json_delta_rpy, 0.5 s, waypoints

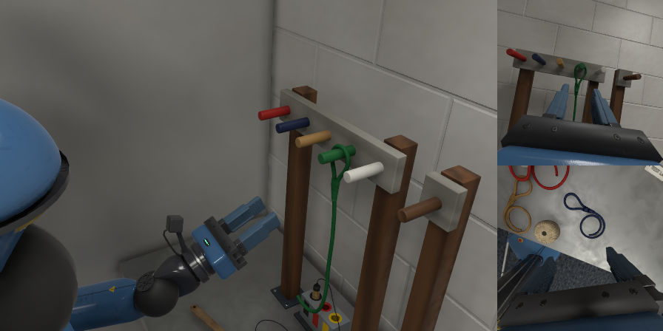R 340 -426 981, 4 0 -100, 35 -94 2, 94. L 501 -98 1269, 87 -25 43, -27 -96 0, 42. Base. Camera 42 -535 1728, 60 62 -50, 72 -69 1

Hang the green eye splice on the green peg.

{"done": true}
